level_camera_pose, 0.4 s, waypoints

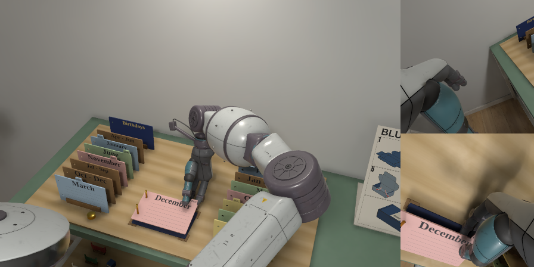R -30 932 892, -30 44 -84, 29 89 36, 15, tips 21 41 153, 34 75 155, 9 77 154. L -709 742 991, 0 100 0, -21 0 -98, 119, tips 21 13 152, 30 -130 154, 6 -130 154. Base. Camera 985, 0 61 80, 100 -1 0
R493733473470544416529589536015t500500500i500500500m500500500 L323686498500600500479500402119t500500500i500500500m500500500 B500500500

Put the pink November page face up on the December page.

R494729481475570432533572562015t500499500 L323685498500600500479500402119
